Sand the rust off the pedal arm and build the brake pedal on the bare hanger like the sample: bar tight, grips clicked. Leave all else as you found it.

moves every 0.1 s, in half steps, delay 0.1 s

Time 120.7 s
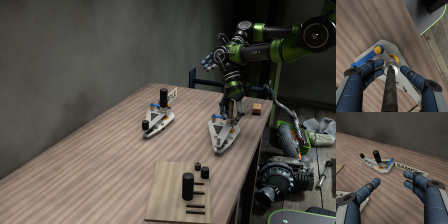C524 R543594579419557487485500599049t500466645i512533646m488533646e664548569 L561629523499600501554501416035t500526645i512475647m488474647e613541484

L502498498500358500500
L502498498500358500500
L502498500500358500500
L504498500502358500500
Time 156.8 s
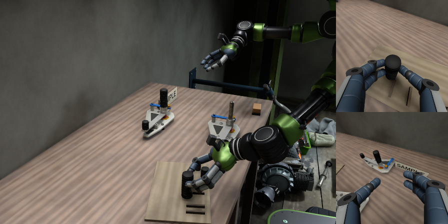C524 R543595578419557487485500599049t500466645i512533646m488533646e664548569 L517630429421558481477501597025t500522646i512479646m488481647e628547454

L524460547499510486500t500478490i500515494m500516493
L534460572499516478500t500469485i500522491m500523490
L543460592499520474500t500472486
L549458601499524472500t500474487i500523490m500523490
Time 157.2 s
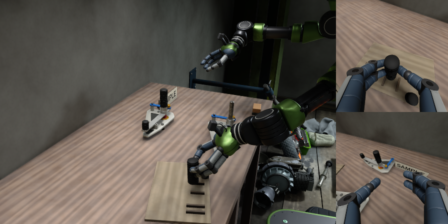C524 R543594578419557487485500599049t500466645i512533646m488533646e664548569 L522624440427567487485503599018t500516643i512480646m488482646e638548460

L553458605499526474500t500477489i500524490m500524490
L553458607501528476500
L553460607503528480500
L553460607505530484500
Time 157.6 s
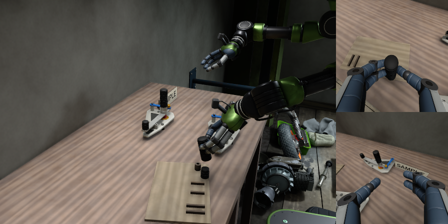C524 R543594578419557487485500599049t500466645i512533646m488533646e664548569 L531617459437577497502505600017t500516642i512481646m488483646e647548462

L553460607506530490500
L553460607506530492500
L553460607508530496500
L551460607508532500500
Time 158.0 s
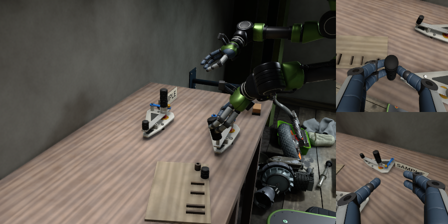C524 R543594578419557487485500599049t500466645i512533646m488533646e664548569 L540611476442581509518502598017t500516643i512481646m488483646e653548462

L553462607508532504500
L553462607508530506500
L555462607509530510500
L553460607511528517500
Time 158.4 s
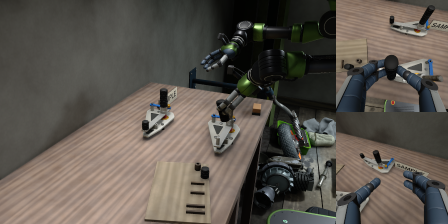C524 R543594578419557487485500599049t500466645i512533646m488533646e664548569 L550603498443578525538498593017t500516643i512481646m488483646e660546458

L553462605511528521500
L551464601509526522500
L546472584509522520500
L537482566507516518500
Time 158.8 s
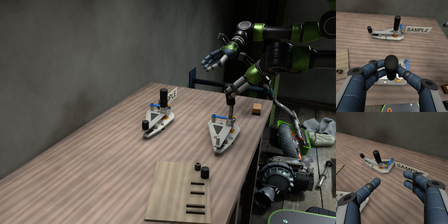C524 R543594578419557487485500599049t500466645i512533646m488533646e664548569 L558597515439570537551499586017t500516643i512481646m488483646e664545453

L522500543505510512500
L511514523
L506516508t500478490m500523489
L504508502502502502500
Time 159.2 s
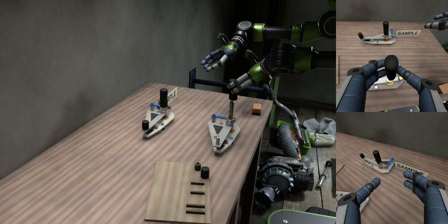C524 R543595578419557487485500599049t500466645i512533646m488533646e664548569 L562598522437565542556500583017t500516643i512481646m488483646e665544449

hold
hold
hold
hold
hold
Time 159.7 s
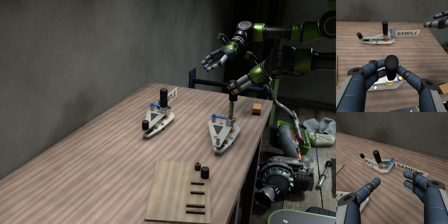C524 R543594578419557487485500599049t500466645i512533646m488533646e664548569 L562598522437564543556500583017t500516643i512482646m488483646e665544449

L500500500498500504500
L500502502497500510500
L500506502497500512500
L502508502497500510500
L502512502
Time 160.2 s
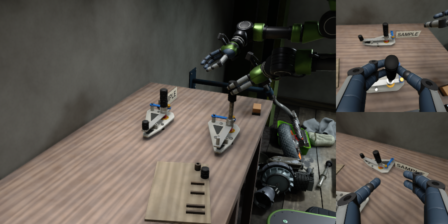C524 R543595578419557487485500599049t500466645i512533646m488533646e664548569 L561599523433561542556504583017t500516643i512482646m488483646e665544449

L502514500500500504500t500478490i500523489
L502518500
L504526498
L504544498
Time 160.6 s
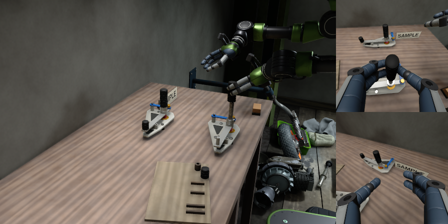C524 R543594578419557487485500599049t500466645i512533646m488533646e664548569 L561600523431559542556506583016t500517643i512483645m488484645e665544448

L504564496t500475487i500519492m500520491
L504582494
L502588494
L502580494
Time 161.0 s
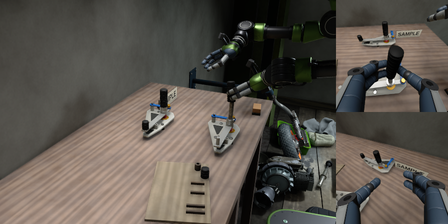C524 R544594578419557487485500599049t500466645i512533646m488533646e664548569 L561606523430558542556507583016t500517643i512484644m488484644e663545449

L504570494
L502556498
L502548496
L502548498
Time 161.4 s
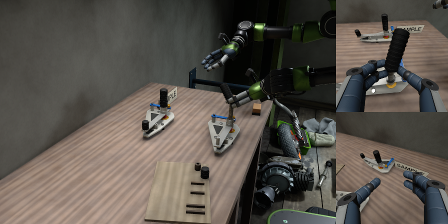C524 R544594578419557487485500599049t500466645i512533646m488533646e664548569 L561613523431558542556507583016t500516642i512480645m488486642e661545450

L502550498m500518495
L500542502t500481491
L500540500m500517495
Lt500483493
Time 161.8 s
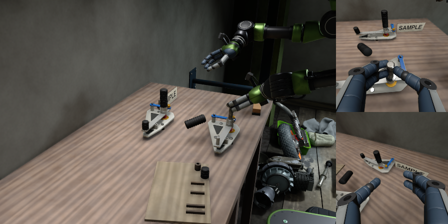C524 R544594578419557487485500599049t500466645i512533646m488533646e664548569 L562617523431558542556507583007t500510639i512485644m488487642e660546451

Li500517493
L498528500
L498518500
L498510500
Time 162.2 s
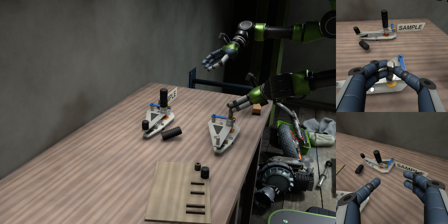C524 R544594578419557487485500599049t500466645i512533646m488533646e664548569 L562617523431558542556507583007t500510639i512485644m488487643e660546451

L498504500
L498502500
hold
hold
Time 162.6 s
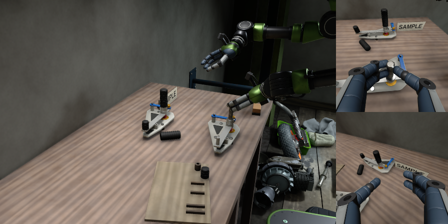C524 R543594578419557487485500599049t500466645i512533646m488533646e664548569 L562616523432560542556506583007t500510640i512485645m488487644e661546450

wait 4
L496508502
L496510502
hold
hold
hold
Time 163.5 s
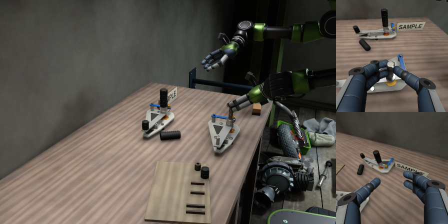C524 R543594578419557487485500599049t500466645i512533646m488533646e664548569 L562616523432560542556506583007t500510640i512485645m488487644e660546450

L498500500500500500500
hold
hold
hold
L502498500
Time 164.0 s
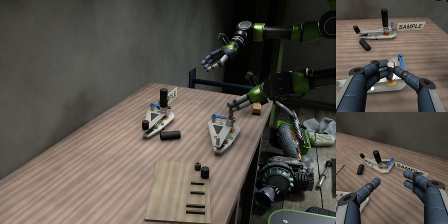C524 R543594578419557487485500599049t500466645i512533646m488533646e664548569 L562616523432560542556506583007t500510641i512485645m488487644e661546450

hold
hold
L500500500
L502498500500500500500
hold
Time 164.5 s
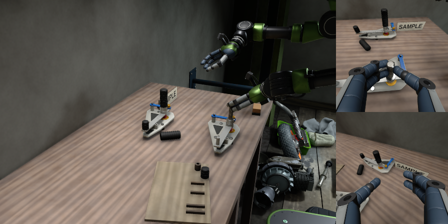C524 R543594578419557487485500599049t500466645i512533646m488533646e664548569 L562616523432560542556506583007t500510641i512485645m488487644e661546450

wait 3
Lt500490495i500510496m500510496
Lt500499500i500501500m500501500
Lt500501500i500499500m500499500
Lt500502500i500498500m500498500
Lt500503500i500497499m500497500
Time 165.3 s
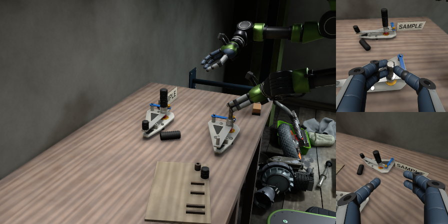C524 R543594578419557487485500599049t500466645i512533646m488533646e664548569 L562616523432560542556506583011t500512641i512482646m488486644e661545450

Lt500509502i500493500m500491501
Lt500518503i500487500m500482501
Lt500517503i500488501m500484502
Lt500512502m500490501
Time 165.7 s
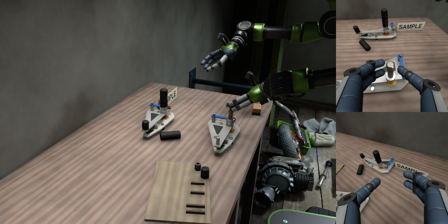C524 R543595578419557487485500599049t500466645i512533646m488533646e664548569 L562616523432560542556506583033t500524644i512474646m488474645e661546450

hold
L502500498t500503501
hold
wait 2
L500490500
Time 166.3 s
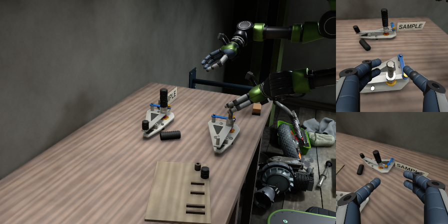C524 R543595578419557487485500599049t500466645i512533646m488533646e664548569 L562616523432560542556506583047t500533645i512469646m488468646e661546450

L498476502
L498448502
L498428502
L500428504
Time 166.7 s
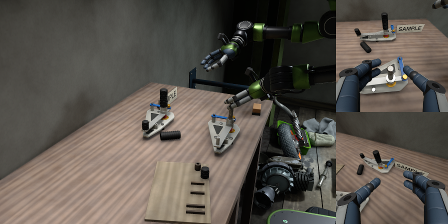C524 R543594578419557487485500599049t500466645i512533646m488533646e664548569 L562610523432560542556506583047t500533645i512469646m488468646e662545450

L500446506
L500468506
hold
hold
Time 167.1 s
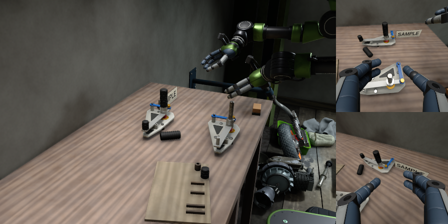C524 R543594578419557487485500599049t500466645i512533646m488533646e664548569 L561601524432560542556506583048t500533645i512469646m488468646e664545448

hold
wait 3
L488504497500496494500t500498500i500501500m500501500
L472510495501490488500t500492498i500506499m500506499
L444518491501480480500t500498499i500501500m500501500
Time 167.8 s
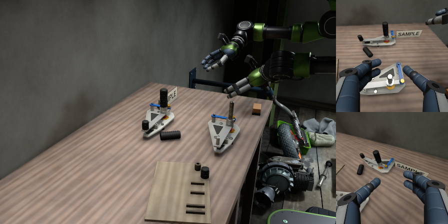C524 R543594578419557487485500599049t500466645i512533646m488533646e664548569 L559602524433562540554504584044t500531645i512470646m488469646e662545450

L423528486501472472500t500491498i500507499m500507499
L401534485500464468500t500502501i500499501m500500501
L389538482498458464500i500499501
L385538482498454466500
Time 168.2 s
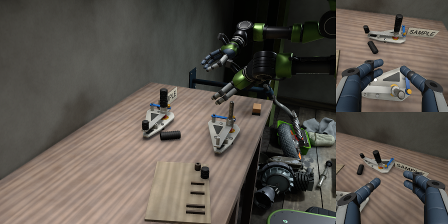C524 R543594578419557487485500599049t500466645i512533646m488533646e664548569 L546607522438572530540497592037t500527644i512473646m488473646e653547455

L385540480496450466500
L385540480494450470500
L387538482493448472500
L393536483493450478500
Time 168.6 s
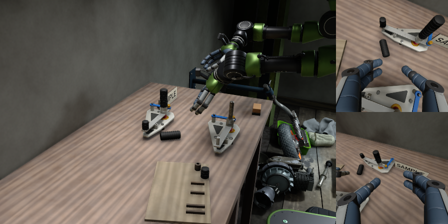C524 R543595578419557487485500599049t500466645i512533646m488533646e664548569 L524615518448585510509494599041t500530645i512471647m488471647e633548463

L405532485493456482500
L426524488493466488500
L450516491494476492500
L476508495496486496500
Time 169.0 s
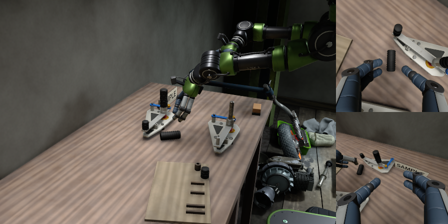C524 R543595578419557487485500599049t500466645i512533646m488533646e664548569 L507622515458591493482499598041t500530645i512471647m488471647e610543472

hold
hold
hold
hold
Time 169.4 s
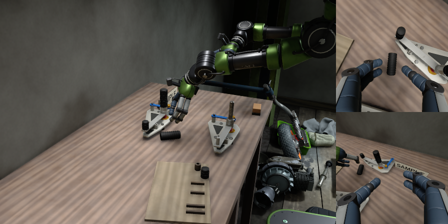C524 R543594578419557487485500599049t500466645i512533646m488533646e664548569 L506622515459591491479500598041t500530645i512471647m488471647e609542473

hold
R500510500e498510502 L500508500e496510502
R502524500e498526502 L500524500e496526502
R502540498e498542500 L502540500e498540502
R502542498e498546500 L502542500e498546500
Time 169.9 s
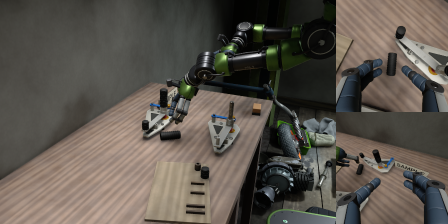C524 R543597578419557487485500599049t500466645i512533646m488533646e664552569 L506625515459591491479500598041t500530645i512471647m488471647e608546473

R502534498e498536500 L502532500e498536500
L502516498
L502504498
hold
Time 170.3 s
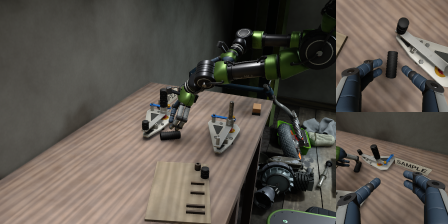C524 R543603578419557487485500599049t500466645i512533646m488533646e664557569 L506630515459591491479500598041t500530645i512471647m488471647e609551473

hold
hold
L502514500
L504532500500502500500
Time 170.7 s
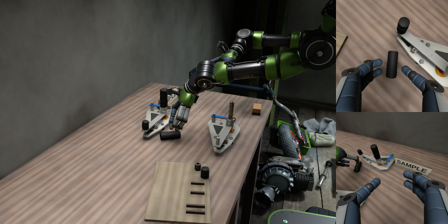C524 R543603578419557487485500599049t500466645i512533646m488533646e664557569 L506631515459591491479500598041t500530645i512471647m488471647e608550473

L504548500
L504552500
L504542498
L502528498
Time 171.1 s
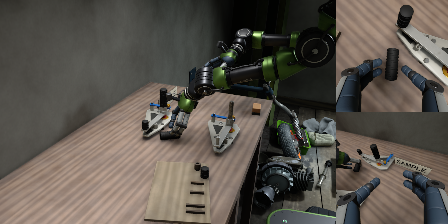C524 R543603578419557487485500599049t500466645i512533646m488533646e664557569 L506639515459591491480500598042t500530645i512471647m488471647e604549475

L502514498
hold
hold
hold
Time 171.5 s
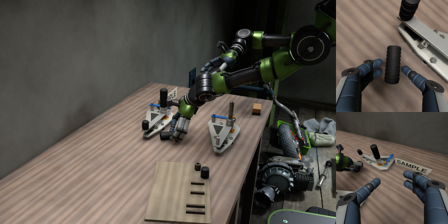C524 R543603578419557487485500599049t500466645i512533646m488533646e664557569 L506642515459591491480500598041t500530645i512471647m488471647e603548475

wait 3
Lt500496500i500505500m500505500
hold
Lt500496500i500505500m500505500
Lt500496500i500505500m500505500
Lt500496500i500505500m500505500
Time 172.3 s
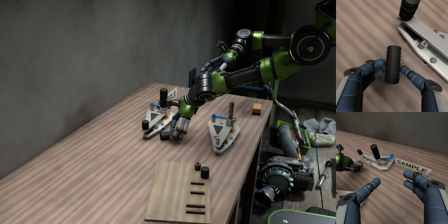C524 R543603578419557487485500599049t500466645i512533646m488533646e664557569 L506642515459591491480500598034t500526645i512476647m488476647e603548475

Lt500496500i500505500m500505500
Lt500496500i500505500m500505500
Lt500499500i500501500m500501500
Lt500488496i500509497m500509497
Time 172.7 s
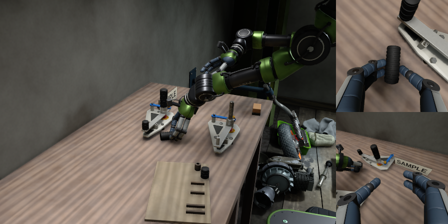C524 R543603578419557487485500599049t500466645i512533646m488533646e664557569 L506642515459591491480500598026t500523646i512480647m488480647e603548475

Lt500477490i500518493m500518493
Lt500470484i500524489m500524489
Lt500472486
L502490500i500524489m500524490
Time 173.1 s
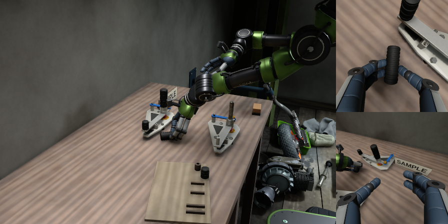C524 R543603578419557487485500599049t500466645i512533646m488533646e664557569 L506642515459591491480500598020t500519644i512481646m488481646e603548475

L504474500502500500500t500476489i500524490
L516456501508498490500
L532440502517496477500
L552430503524492463500
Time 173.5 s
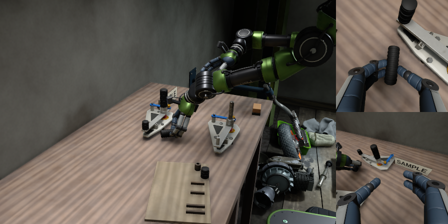C524 R543603578419557487485500599049t500466645i512533646m488533646e664557569 L507638515460592493480499598017t500517643i512483646m488483645e605549474

L566424505530488451500
L576422506535486442500
L580420506537486436500
L582422508535486434500
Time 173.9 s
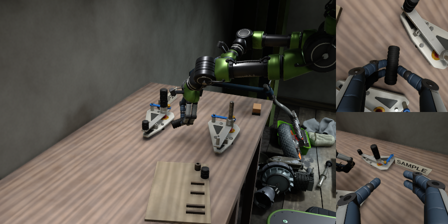C524 R543603578419557487485500599049t500466645i512533646m488533646e664557569 L518626516486599508472489595017t500517643i512483646m488483645e611552470

L582422508533486434500
L582424508532486432500
L582424508530488431500
L582426508530488429500
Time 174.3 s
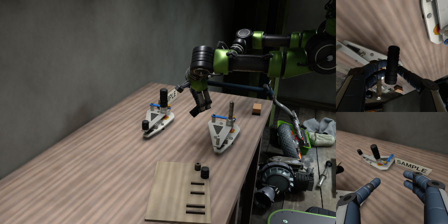C524 R543603578419557487485500599049t500466645i512533646m488533646e664557569 L533612518524593528458484589017t500517643i512483646m488483645e611552467

L584426508528488429500
L582428508526490429500
L578434508523492433500
L566454505521496443500
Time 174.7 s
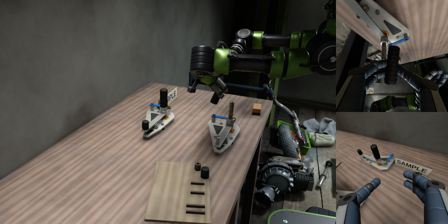C524 R543603578419557487485500599049t500466645i512533646m488533646e664557569 L548599520556569545445490583017t500517643i512483646m488483645e612552465

L552484505516496455500
L536510504510498470500
L520528503505500484500
L510530501502500494500
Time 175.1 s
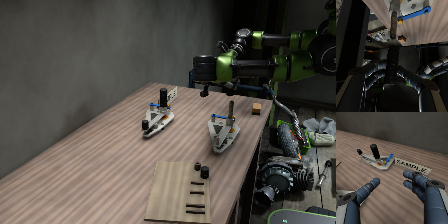C524 R543603578419557487485500599049t500466645i512533646m488533646e664557569 L559594521573544553441499581017t500517643i512483646m488483645e613553465

hold
hold
hold
hold
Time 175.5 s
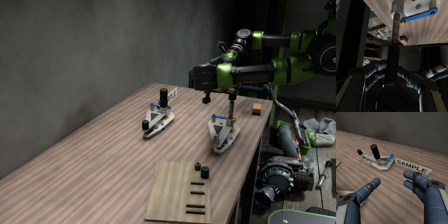C524 R543603578419557487485500599049t500466645i512533646m488533646e664557569 L560597521573542553441500581017t500517643i512483646m488483645e612553465

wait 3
L500502502496500498500t500477490i500524489m500523490
L500506504494500498500
L502512504
L502514502
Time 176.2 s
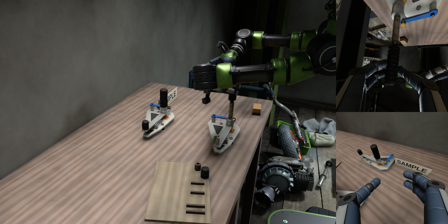C524 R543603578419557487485500599049t500466645i512533646m488533646e664557569 L559598522574543552441502581017t500518643i512484646m488484645e611552465

L502516502
L502520500
L502532500
L504550500
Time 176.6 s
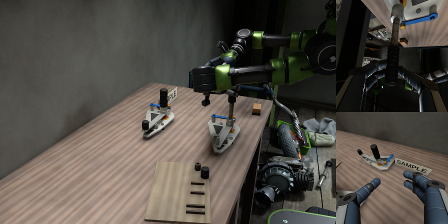C524 R543603578419557487485500599049t500466645i512533646m488533646e664557569 L559600522574543552441502581018t500519643i512483646m488484645e610552465

L506568500498500500500t500473486i500522490m500521491
L502564500
L502552500
L504540500
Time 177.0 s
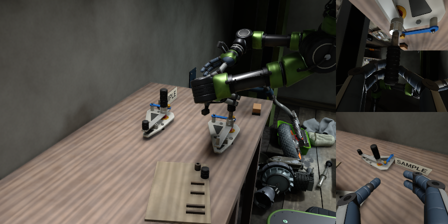C524 R543603578419557487485500599049t500466645i512533646m488533646e664557569 L559610522574542552441503581020t500519644i512482646m488482646e607551466

L502528500
L502522500t500474487i500525490m500525489
L502520500
L502520500
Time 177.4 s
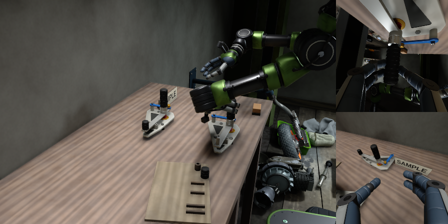C524 R543603578419557487485500599049t500466645i512533646m488533646e664557569 L560616522574543552441503581021t500519644i512481646m488481646e603549467

L502522500
L504526500t500473487i500525490m500524490
L504526500
L504522500
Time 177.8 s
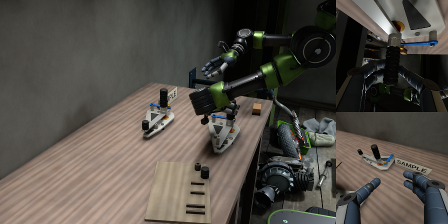C524 R544603578419557487485500599049t500466645i512533646m488533646e664556569 L559618522574542552441502581022t500519643i512480646m488480646e600547467

L504514500
L504504498
L504496498
L504490500
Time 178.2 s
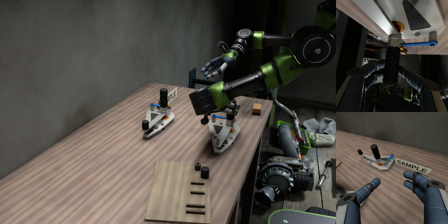C524 R543603578419557487485500599049t500466645i512533646m488533646e664557569 L559617522574543552441503581022t500519644i512480646m488480647e601548467

L504488500
hold
hold
hold
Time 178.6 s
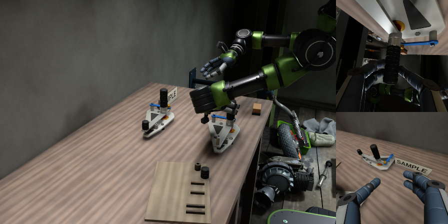C524 R543603578419558487485500599049t500466645i512533646m488533646e664557569 L559617522574543552441503581022t500519644i512480646m488480647e603549467

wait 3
Lt500485495i500513496m500513496
L502488500t500499500i500501500m500501500
L502476498502500502500t500501500i500499500m500499500
L502462498504502506500t500502500i500497500m500498500
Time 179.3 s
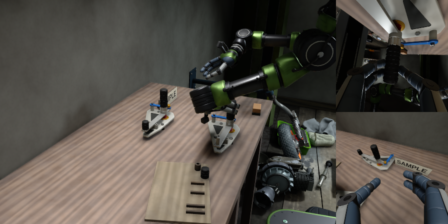C524 R543603578419557487485500599049t500466645i512533646m488533646e664557569 L559616522574543552441503581025t500521644i512479647m488479647e604550466

L496458492507504522500t500503499i500497499m500497499
L491458486512508539500t500503499m500497499
L485460477519514561500i500498500
L481462471522520577500t500501500i500497500m500497500
